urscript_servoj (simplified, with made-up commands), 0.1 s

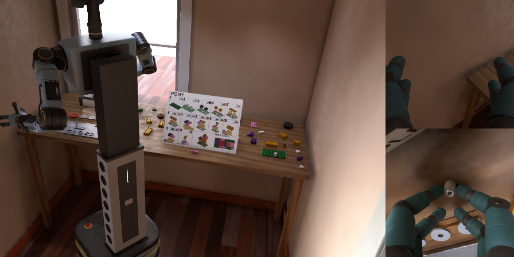R joints 34 39 -70 85 54 -67 -151, 414 -181 824, -3 9 -100, -97 -25 0, 14, tips 19 -14 132, 19 16 131, -19 13 131, -19 -13 131. L joints -56 14 14 123 42 9 68, 351 364 995, 97 12 -23, 12 -99 -1, 112, tips 19 66 131, 19 -66 131, -19 -66 131, -19 66 131. Torso joints 862. Base. Camera -1448 715 1904, 65 -57 -50, -64 -76 5
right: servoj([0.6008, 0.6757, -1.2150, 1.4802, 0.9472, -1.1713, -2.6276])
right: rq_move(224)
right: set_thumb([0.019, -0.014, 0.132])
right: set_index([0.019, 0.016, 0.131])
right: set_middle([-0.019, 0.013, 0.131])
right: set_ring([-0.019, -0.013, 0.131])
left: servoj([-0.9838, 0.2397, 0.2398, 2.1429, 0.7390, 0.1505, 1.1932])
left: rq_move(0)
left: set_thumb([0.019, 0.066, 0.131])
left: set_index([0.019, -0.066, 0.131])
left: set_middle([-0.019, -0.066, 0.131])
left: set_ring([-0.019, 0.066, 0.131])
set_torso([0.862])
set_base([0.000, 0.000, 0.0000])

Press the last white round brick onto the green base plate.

right: servoj([0.5998, 0.6774, -1.2151, 1.4834, 0.9468, -1.1716, -2.6260])
right: rq_move(255)
right: set_thumb([0.019, 0.007, 0.120])
right: set_index([0.019, -0.015, 0.113])
right: set_middle([-0.019, -0.016, 0.113])
right: set_ring([-0.019, 0.016, 0.113])
set_base([0.000, 0.000, 0.0004])
